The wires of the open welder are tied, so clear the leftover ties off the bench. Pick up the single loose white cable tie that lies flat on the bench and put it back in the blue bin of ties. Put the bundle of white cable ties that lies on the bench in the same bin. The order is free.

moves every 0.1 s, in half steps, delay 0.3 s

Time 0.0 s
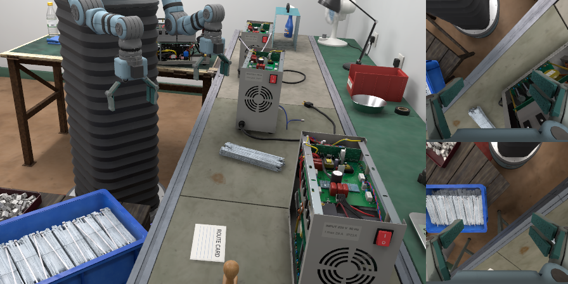C526 R442615540500600500579500562120e402554584 L500615622500600500579500562120e465576667

hold
R500504500 L500504500
R500518500e500518500 L500518500e500518500
R500534500e500536500 L500534500e500536500
R498550500e500550500 L500548500e500550500
R500554498e500546498 L500554500e498548502
R500550500e500544500 L500552500e498546502
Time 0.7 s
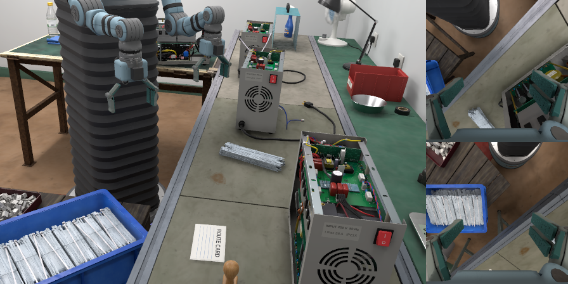C526 R442618540500600500579500562120e402555584 L500618622500600500579500562120e465577667

R500542500e500544500 L500542500e500544500
R500538500e500544500 L500538500e500542500
R500538500e500544500 L498538500e500544500
R500524500e500542502 L500526500e502538498
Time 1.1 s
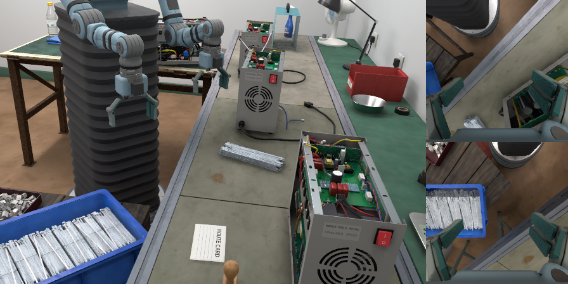C526 R442628540500600500579500562120e402565584 L500628622500600500579500562120e465587667

R500512500 L500510500
R500502500
hold
hold
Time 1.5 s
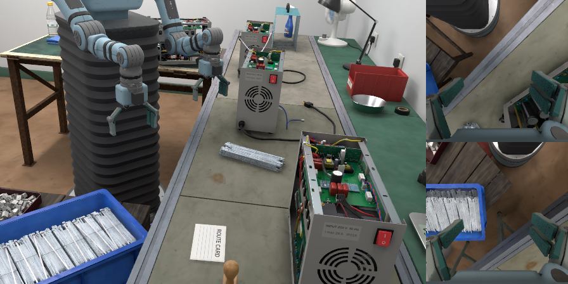C526 R442635540500600500579500562120e402574584 L500635622500600500579500562120e465596667

hold
L505512522498504498460
L509524548496506496460
L514534574494510494460
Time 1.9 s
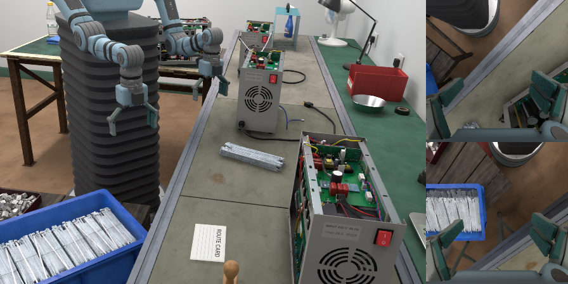C526 R442635540500600500579500562120e402574584 L500635622500600500579500562120e465596667

L517536592494512494460
L515536604498514494460
L513530608500514496460
L511524606504514496468
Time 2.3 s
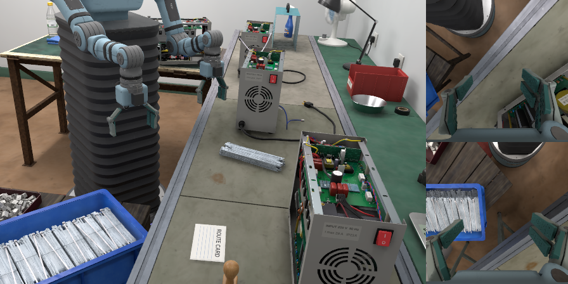C526 R442635539500600500579500562120e402574584 L502640633503600497582499557083e466599678

L509520606506514498500
L509516610510512500500
L507510610512510502500
L507508610516510502500
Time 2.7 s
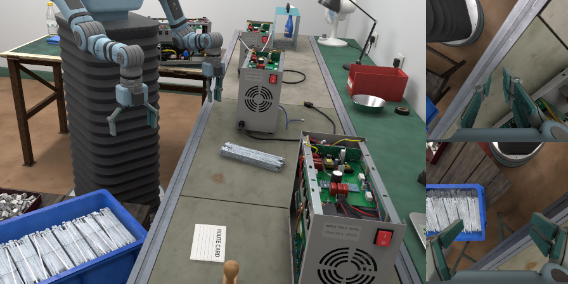C526 R442635540500600500579500562120e402574584 L505646655507600496587496548024e469597705

L507506612518510502500
L509502610518510502500
L509498612520510501500
L509498612522510501500
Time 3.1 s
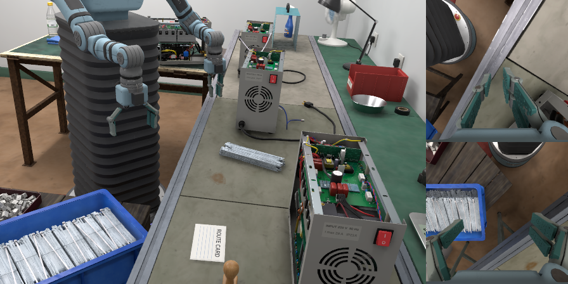C526 R442635540500600500579500562120e402574584 L506648675506600503591493542024e475585727

L511498612522508503500
L513498614522508505500
L515498610520506505500
L523500609518504504500
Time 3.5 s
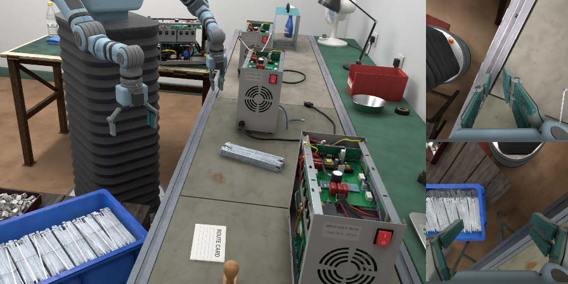C526 R442635540500600500579500562120e402574584 L508648701506598517594488532024e482567740

L533500605516502504500
L554498585508498502500
L580496558498496496500
L594494511486492494500
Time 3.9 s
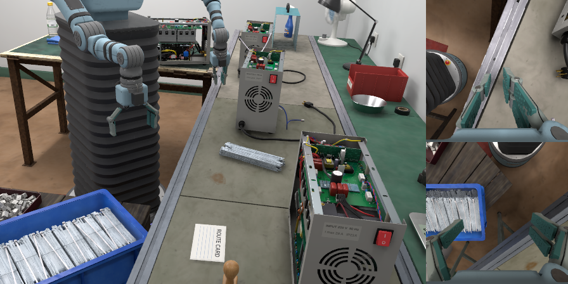C526 R442635540500600500579500562120e402574584 L512649724504596529595488527024e490550743

L597494471478488493500
L592494443472488493500
L588494430468490493500
L580492424466492495500
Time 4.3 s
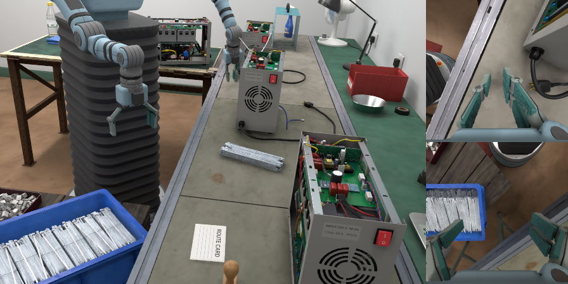C526 R442635540500600500579500562120e402575584 L529648732503597525594489532024e495545740

L576492422466492495500
L562492430470494497500
L545494447478496497500
L523496469488498496500
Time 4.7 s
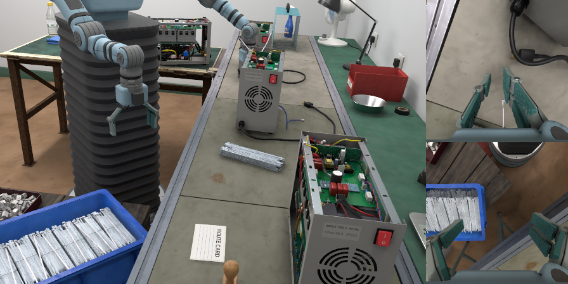C526 R442635540500600500579500562120e402575584 L547646719504600502591495541024e494557735

L508500486
L500500494498500498500
hold
hold
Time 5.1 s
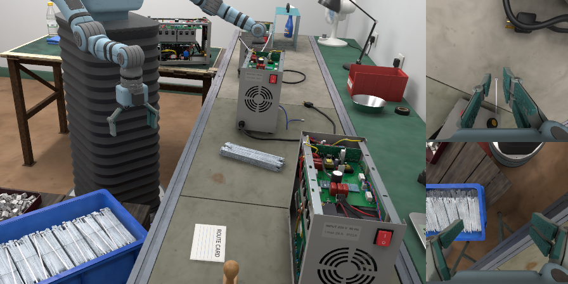C526 R443635540500600500579500562120e402575584 L554644710505599490590500544024e497564727

L506512488
L511524476500502500500
L511530470
L509528472500502500500
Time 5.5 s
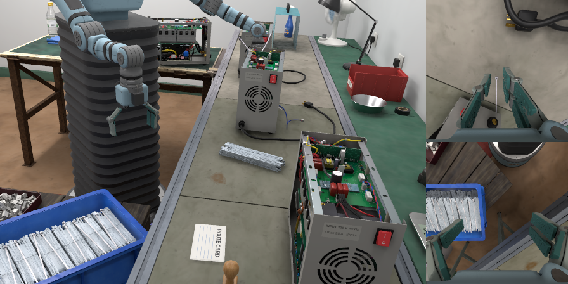C526 R442635540500600500579500562120e402574584 L555645710506599489590500544024e497564727

L507524478
L506520484
L506518488
L504514492502500500500
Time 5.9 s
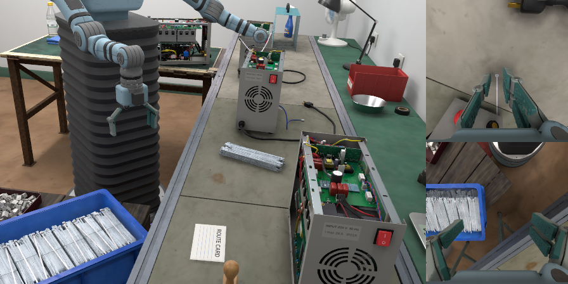C526 R443635540500600500579500562120e402575584 L557650704505599488591501542024e499570718

L502510494
hold
hold
hold
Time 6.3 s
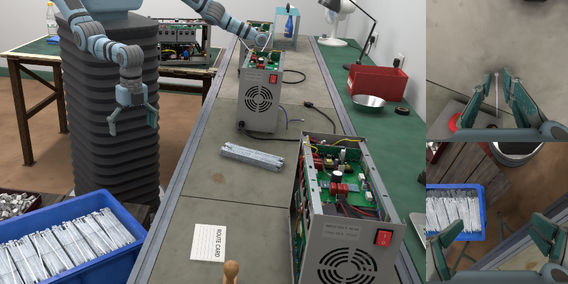C526 R442635540500600500579500562120e402575584 L558653703505599489591500543024e500571711

L500506496496500500476
L498504496
hold
hold
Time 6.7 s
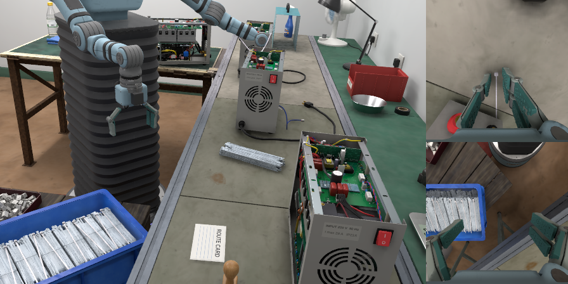C526 R442635540500600500579500562120e402574584 L558653703505599490590499543023e501571710

hold
hold
hold
R500500500500500500460 L498496502
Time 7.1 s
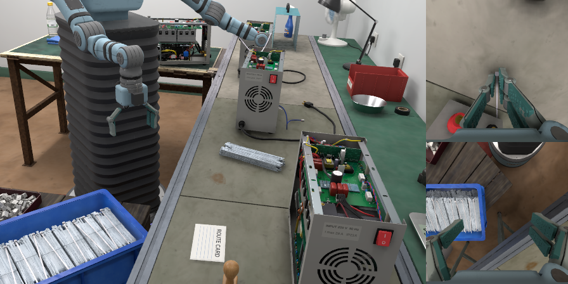C526 R442635540500600500579500561120e402575584 L558653702505599489590500543007e500571711

R500500500500500500460 L496488506500500500500
R500500500500500500460 L490484518504494500500
R500500502500500500460 L483484532508486498500
R500498500500500500460 L477484543510480494500
R498498500500500500475 L473486549512476492500
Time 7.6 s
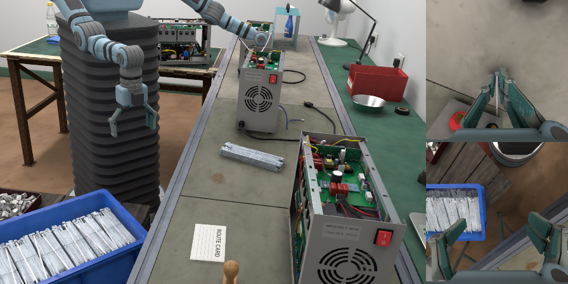C526 R442635539500600500579500561112e402575584 L558652703506599489590500543007e499571713

L467488551512474490500
L463490553512472488500
R500500500 L457494551512468488500
L449496547512468488500
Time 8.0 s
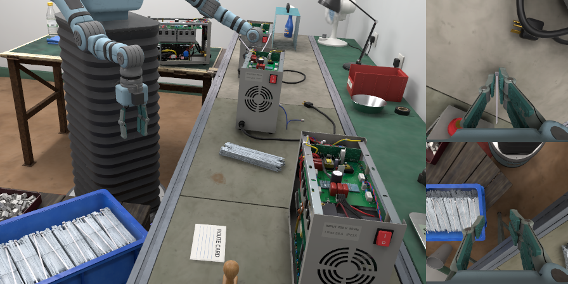C526 R442635540500600500579500561050e402574584 L553649712513599499582490556007e495567727

L437498544514468488500
R500500500 L425500536514468490500
L413500520512470492500
L402500507508472494500
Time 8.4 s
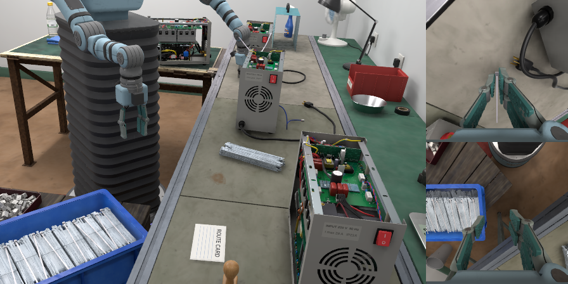C526 R442635540500600500579500561050e402574584 L544648722523597512566476571007e493554739

L396498489504474498500
L395494473498478502500
L395492461494482508500
L397490453492486512500
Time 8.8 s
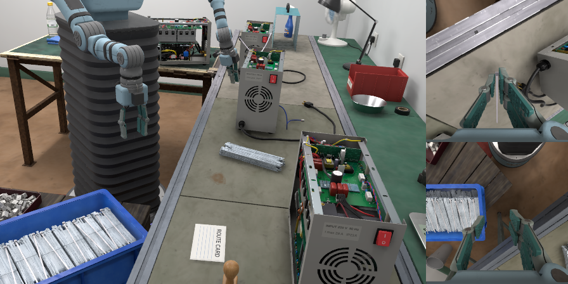C526 R442635540500600500579500561050e402574584 L526648726526594523549466581007e494544741

L400486441490490516500
L406484437489494520500
L412482430487496522500
L416480420483498522500
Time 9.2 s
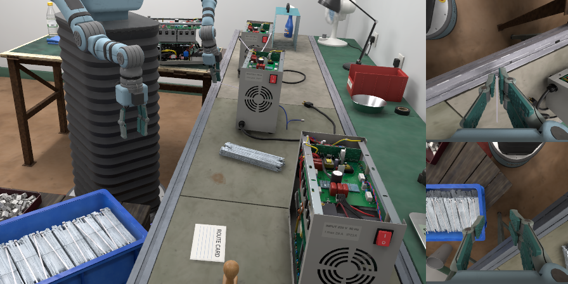C526 R442635540500600500579500561050e402574584 L504646717519596522540472587007e490546744

L428480412481502523500
L435482402477504525500
L447482395475506523500
L457482391473508523500
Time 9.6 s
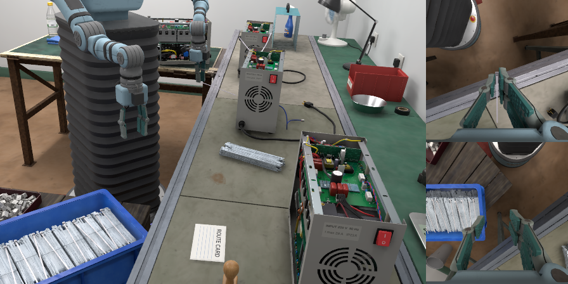C526 R442635540500600500579500561050e402574584 L486641702504599513541486590007e482554747

L467482387471510521500
L477480385469512519500
L483478380468514517500
L487476380468516517500
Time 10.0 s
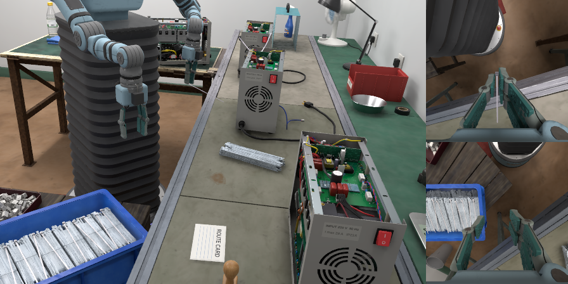C526 R442635540500600500579500561050e402574584 L476638681489599497546508589007e473571743

L491474384470516515500
L495472382468516515500
L497470384470518513500
L497466386472518513500
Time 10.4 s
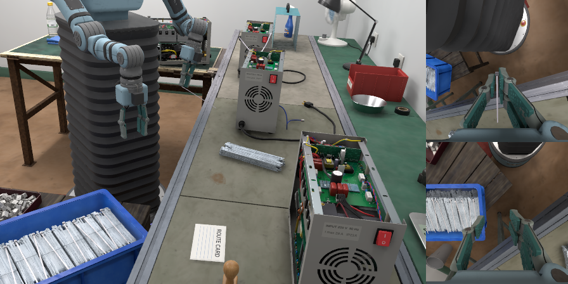C526 R442635540500600500579500561050e402575584 L472634660477595480551529581007e467588728

L499464388474518511500
L499462388474520511500
L497462390476520511500
R502498500500502498500 L497462390478520511500
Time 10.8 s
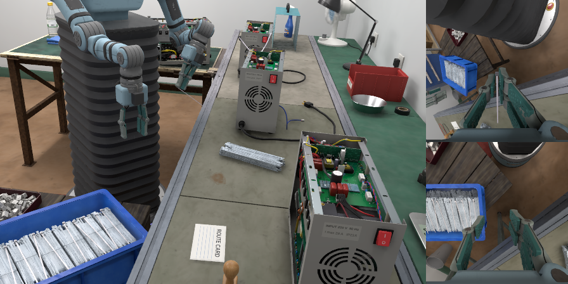C526 R442635540500600500579500561050e402575584 L471627633462586465557552564007e466598706

R510486496500508492500 L497460392480522509500
R518472492502516484500 L495458392482522508500
R530448485505524472500 L493456394484522506500
R538430483507530462500 L493454396484522504500
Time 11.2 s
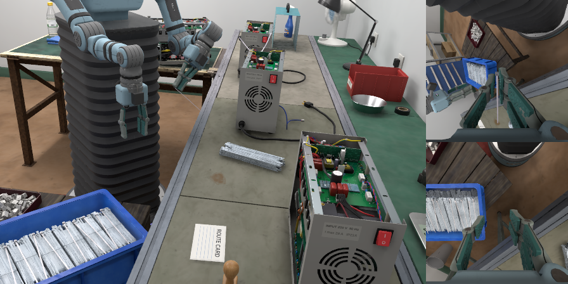C526 R443635540501600500580499561050e402575584 L471619610449576459561565545007e467599681

R538416485509532458500 L491452396484522504500
R536408493509528456500 L489450398484522502500
R532400499511524456500 L487448400484522500500
R526398507513518460500 L487450406486518498500
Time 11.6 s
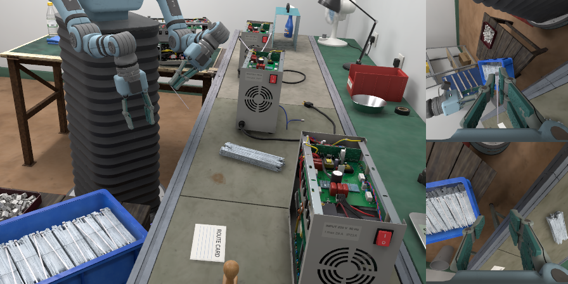C526 R449623536522597500587480545050e399576582 L469610588437568462563573527007e470590658

R518400516513514462500 L492456422488514496500
R517412522513508466500 L494466444490510494500
R529446523511504472500 L497480468492504494500
R543488521509502480500 L502492490496500496500
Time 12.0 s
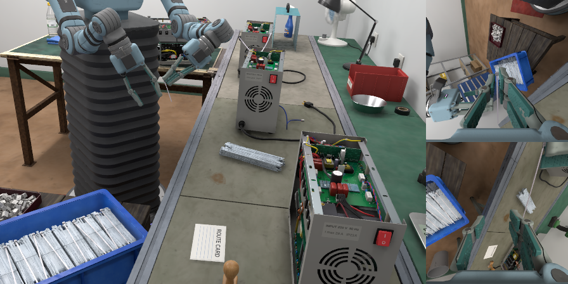C526 R455602537550587500583452528050e394577580 L466601568429563467564577509007e474573639

R544518517506500488500
R534530509
R518522504
R506508502
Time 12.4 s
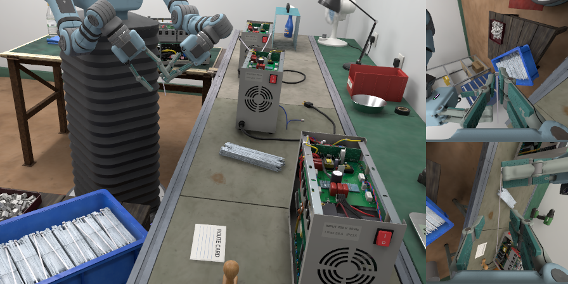C526 R462593541565576504574436522050e392579580 L466597562430563467566575503007e475564633

L498500500
hold
R500498502500500500460
R500500502500500500460
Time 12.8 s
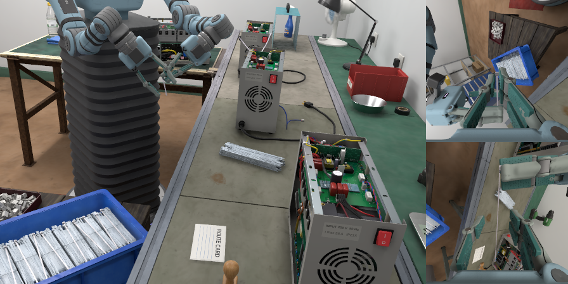C526 R465597541565576504573436522050e394579582 L466597562430563467566575503007e475564633

R500500500500500500460
R500500500500500500469
hold
hold
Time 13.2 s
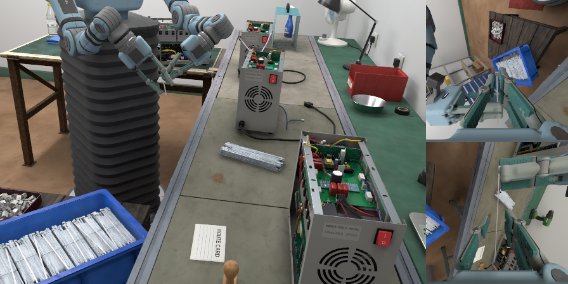C526 R465597542565576504573435522022e394579582 L466597563430563467566575503007e475564633

hold
hold
R498502500 L500502500
R498510500e500510500 L500510500e500512500
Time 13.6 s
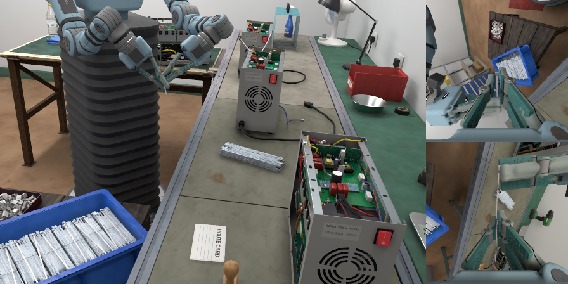C526 R465597542565576504573435522000e394579582 L466597563430563467566575503007e475564633

R500522500e502522498 L500522500e500524500
R500534500e502536498 L500534500e500538500
R500542500e500542500 L500542500e500544500
R500550500e498546502 L500550500e500544500
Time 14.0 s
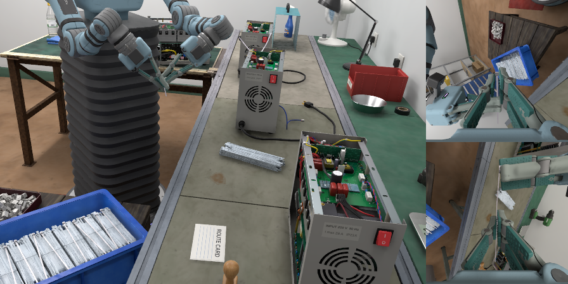C526 R465599542565576504573436522000e394580582 L466599563430563467566575503007e475564633

R500550500e500544502 L500550500e500544500
R500548500e500544500 L500548500e500544500
R498544500e500544500 L500544500e500544500
R500542500e500542500 L500542500e500544500
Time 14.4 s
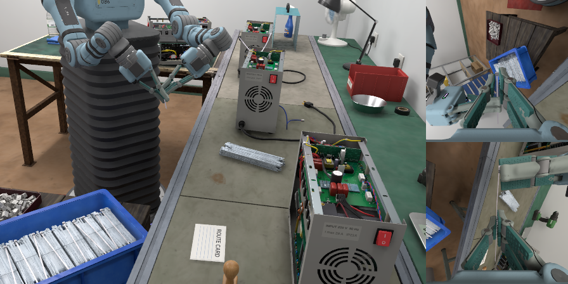C526 R465608542565576504573435522000e394588582 L466608563429563467566575503007e475573633

R500542500e502542500 L500542500e500544500
R500540500e502542500 L500540500e500544500
R500540500e500542500 L500540500e500544500
R500542500e500542500 L500542500e500544500
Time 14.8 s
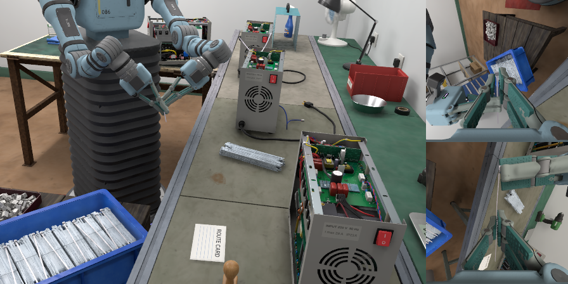C526 R465618542565576504573435522000e394598582 L466618563430563467566575503007e475582633

R500542500e500544500 L500542500e500544500
R498544500e500544500 L500544500e500546500
R498544500e500544500 L500544500e500546500
R500542502e500542500 L500542500e500544500
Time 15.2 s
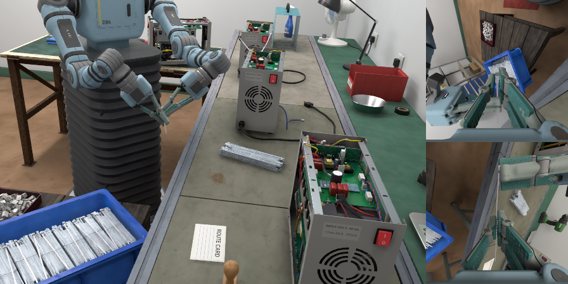C526 R465627542565576504573435522000e394607582 L466627562430563467566575503007e475591633

R500544502e502542500 L500544502e500544500
R500542500e502542500 L500542500e500542500
R500542500e500542500 L500542500e500544500
R500536500e502540498 L500536500e500542500
